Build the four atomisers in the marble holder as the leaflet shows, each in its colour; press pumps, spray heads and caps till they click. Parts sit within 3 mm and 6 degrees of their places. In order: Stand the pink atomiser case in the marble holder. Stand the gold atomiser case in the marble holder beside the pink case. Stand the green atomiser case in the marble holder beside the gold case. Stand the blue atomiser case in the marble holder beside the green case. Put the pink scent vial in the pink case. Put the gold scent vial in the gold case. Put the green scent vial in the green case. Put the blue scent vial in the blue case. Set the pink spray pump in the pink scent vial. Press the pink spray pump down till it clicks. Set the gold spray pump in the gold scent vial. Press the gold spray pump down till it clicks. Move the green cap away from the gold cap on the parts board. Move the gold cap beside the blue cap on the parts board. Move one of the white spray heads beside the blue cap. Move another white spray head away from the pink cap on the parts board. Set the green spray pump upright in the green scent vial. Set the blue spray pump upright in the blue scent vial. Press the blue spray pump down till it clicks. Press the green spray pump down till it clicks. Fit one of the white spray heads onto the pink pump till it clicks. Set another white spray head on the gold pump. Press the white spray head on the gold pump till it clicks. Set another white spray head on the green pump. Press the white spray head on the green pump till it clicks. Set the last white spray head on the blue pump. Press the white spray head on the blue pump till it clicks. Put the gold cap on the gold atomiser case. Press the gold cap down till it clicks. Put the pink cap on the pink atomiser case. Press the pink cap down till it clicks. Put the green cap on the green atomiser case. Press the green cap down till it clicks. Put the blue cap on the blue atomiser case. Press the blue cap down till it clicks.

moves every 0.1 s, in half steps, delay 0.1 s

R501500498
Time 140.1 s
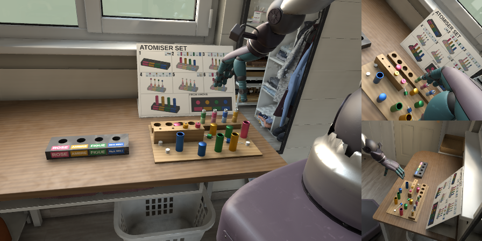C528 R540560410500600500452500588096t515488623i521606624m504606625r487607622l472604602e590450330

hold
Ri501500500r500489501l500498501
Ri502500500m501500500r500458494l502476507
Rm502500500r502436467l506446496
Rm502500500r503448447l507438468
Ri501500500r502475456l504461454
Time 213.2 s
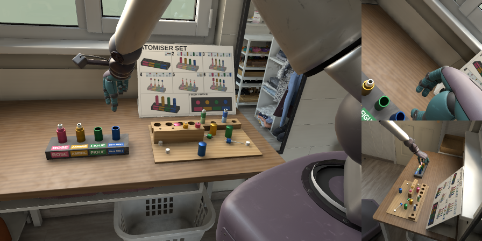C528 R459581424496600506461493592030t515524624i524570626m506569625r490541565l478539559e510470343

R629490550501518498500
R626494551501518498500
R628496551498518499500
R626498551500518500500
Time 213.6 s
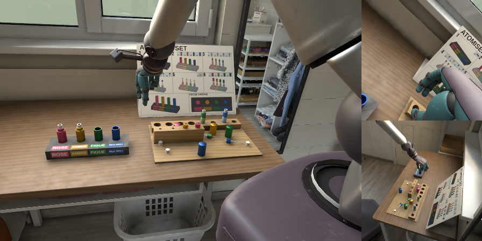C528 R482580434498600506471493596030t515524624i524570626m506569625r490540566l479539560e519467348

R626502551500518500500
R627506549500518500500
R626510551500518500500
R626514551500518500500
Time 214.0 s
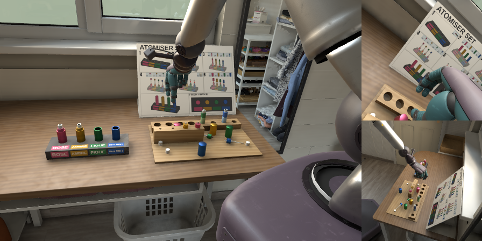C528 R505581443498600506482494598030t515524624i524570626m506569625r490540566l479539560e529466356

R623522549498516499500
R612528544500514500500
R580536531
R547538518501506498500
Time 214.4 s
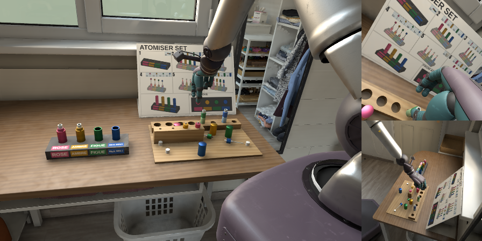C528 R526585452499600506492494600030t515524624i524570626m506569625r490540566l479539560e538469365

R519528506
hold
hold
hold
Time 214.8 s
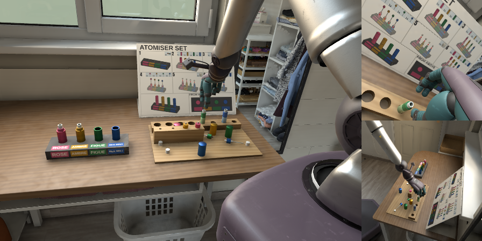C528 R530590453500600506494494600030t515524624i524570626m506569625r490540566l479539560e537471367

R503498499
hold
R503506499
R501520498501500503500
R502534496
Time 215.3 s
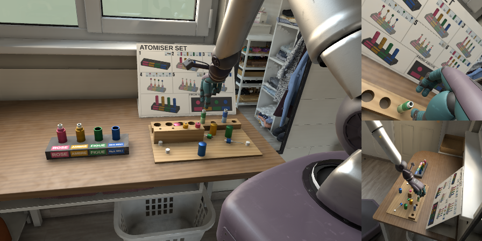C528 R530591453500600506494494600030t515524624i524570626m506569625r490540566l479539560e537472367

R502546496
R501544498
R501536498
R501522498e483520508
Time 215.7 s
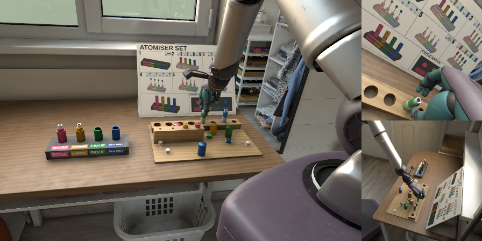C528 R530599453499600506494494600030t515524624i524570626m506569625r490540566l479539560e534477370

Re489512504
hold
R501500498
hold
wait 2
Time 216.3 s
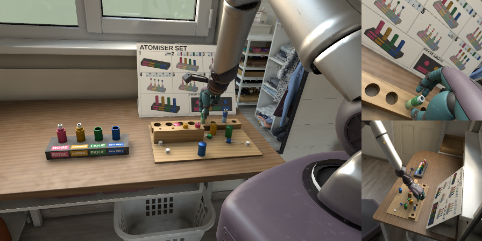C528 R530600453499600506494494600030t515524624i524570626m506569625r490540566l479539560e532479371

hold
R499500497
hold
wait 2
Rt500506500i500493500m500494500
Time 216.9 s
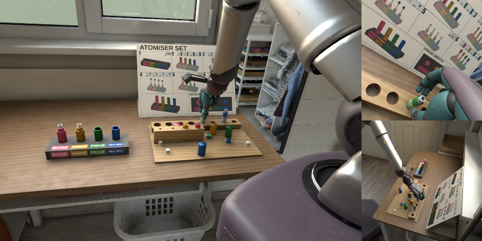C528 R529600453499600506494494600030t515524624i524570626m506569625r490540566l479539560e532479371

Rt500513500i500487500m500488500
Rt500505500i500495500m500496500
Rt501507499i500497499m500497499l500500499
Rt501512496i499494497m500494497r500500497l501500497
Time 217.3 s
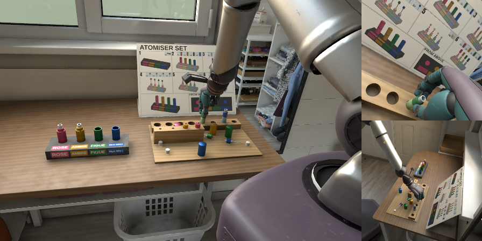C528 R530600453499600506494494600015t515532625i524562626m506562625r490540566l478539560e532479371

Rt502518494i499490497m499490496
R501494498r500500497
R501478498r500500497l501500497
R499456497500498500500
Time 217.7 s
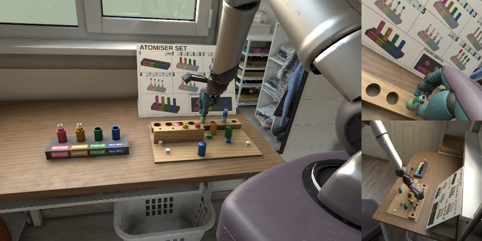C528 R529599453499600506494494600009t515535624i524559625m506560624r490540562l479539556e532478370

R482434490500496500500i498493498r500500497
R462422481500492500500r500500497l500500498
R433430469500490500500
R409446458500486500500
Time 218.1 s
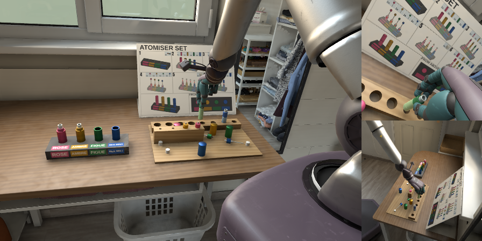C528 R523587450499600506490493599009t515535624i524559625m506560624r491540559l479539553e535469363

R394460452500484500500r499501498l500501498
R391468450500482500500
R391474450500482500500
R389478449500482500500
